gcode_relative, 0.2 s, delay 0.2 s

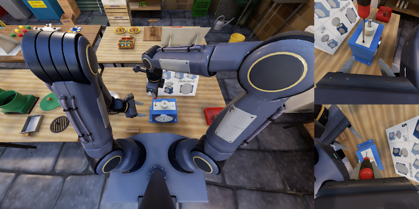R 365 11 309, 0 0 -100, 96 -29 0, 29. L 322 91 185, 21 -66 -72, -95 -30 0, 72. Base. Head 0 62. Camera 36 0 789, 47 0 -88, 0 -100 0

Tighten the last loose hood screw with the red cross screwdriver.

T1 G91 G1 X-0.1 Y0.3 Z0.9 A0.1 B0.1 C21.3 S0.0
